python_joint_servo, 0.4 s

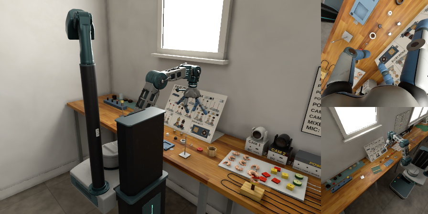R joints 94 9 21 71 -2 88 -1, -42 -572 1098, 0 0 -100, -17 -99 0, 38, tips 0 -29 158, 124 0 139, 0 28 157, -124 0 138. Torso joints 589. Base. Camera -715 540 1558, 61 -72 -33, -76 -65 2
arm.servo_j([1.640, 0.155, 0.366, 1.237, -0.030, 1.534, -0.025])
arm.gripper.move(0.038)
arm.move_thumb(0.000, -0.029, 0.158)
arm.move_index(0.124, 0.000, 0.139)
arm.move_middle(0.000, 0.028, 0.157)
arm.move_ring(-0.124, 0.000, 0.138)
torso.move(0.589)
base.move(0.000, 0.000, 0.000)

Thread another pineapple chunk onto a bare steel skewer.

arm.move_thumb(0.000, -0.028, 0.158)
arm.move_index(0.123, 0.000, 0.139)
base.move(-0.122, -0.001, 0.012)
